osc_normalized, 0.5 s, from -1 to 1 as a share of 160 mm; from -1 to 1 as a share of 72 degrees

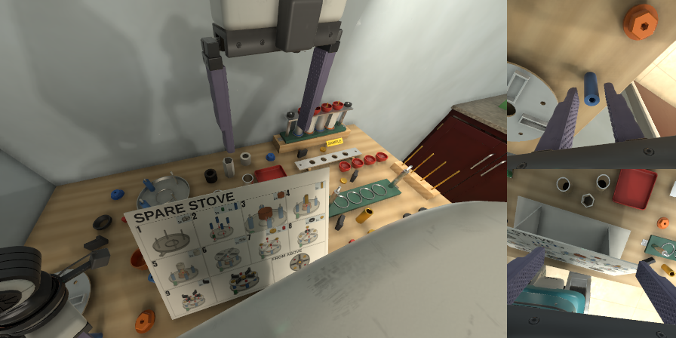R 342 -149 1198, 0 0 -100, 0 -100 0, 128. L 255 308 868, -19 24 -95, -79 -62 0, 36. Base. Head -24 49. Camera 141 -32 1367, 60 -27 -75, -41 -91 0

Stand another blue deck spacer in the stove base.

[0.000, 0.000, 0.000, 0.000, 0.000, 0.000, -1.00, 0.006, -0.003, 0.043, 0.000, 0.000, 0.000, 1.00, 0.000, 0.000, 0.000, 0.000, 0.000]
